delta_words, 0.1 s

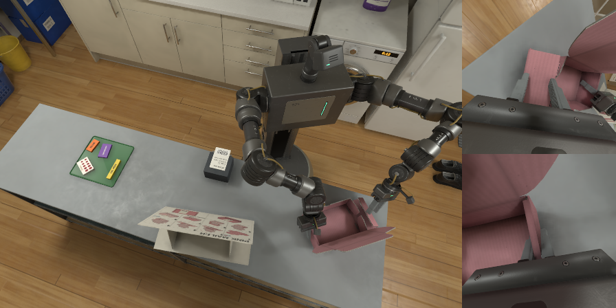R 321 1238 258, 12 90 -42, -96 0 -28, 9. L 589 1184 352, -31 81 -49, -84 -48 -26, 41. Base. Camera 1261, -2 88 47, 100 2 0

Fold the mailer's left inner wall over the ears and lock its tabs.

R right 2 down 13 near 3 tipnear 1 close 5 L left 26 up 4 near 11 tipnear 1 cw 1 tipleft 3 open 23 B500500500
